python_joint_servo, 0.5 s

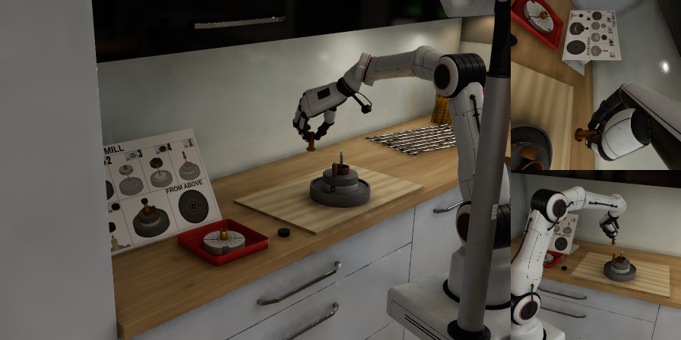R joints 6 19 83 27 53 -120, 778 25 229, 48 -19 -86, 37 93 1, 9, tips 22 53 176, 30 83 178, 5 83 178, -18 78 173, -40 80 155. Torso joints 503. Base. Camera -901 1116 783, 84 -44 -32, -46 -89 0
arm.servo_j([0.103, 0.337, 1.452, 0.470, 0.929, -2.086])
arm.gripper.move(0.009)
arm.move_thumb(0.022, 0.053, 0.176)
arm.move_index(0.030, 0.083, 0.178)
arm.move_middle(0.005, 0.083, 0.178)
arm.move_ring(-0.018, 0.078, 0.173)
arm.move_little(-0.040, 0.080, 0.155)
torso.move(0.503)
base.move(0.000, 0.000, 0.000)

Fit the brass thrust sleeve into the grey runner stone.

arm.servo_j([0.242, 0.279, 1.482, 0.407, 1.059, -2.090])
arm.gripper.move(0.000)
arm.move_thumb(0.022, 0.064, 0.173)
arm.move_index(0.030, 0.078, 0.176)
arm.move_middle(0.006, 0.078, 0.176)
arm.move_little(-0.039, 0.081, 0.155)
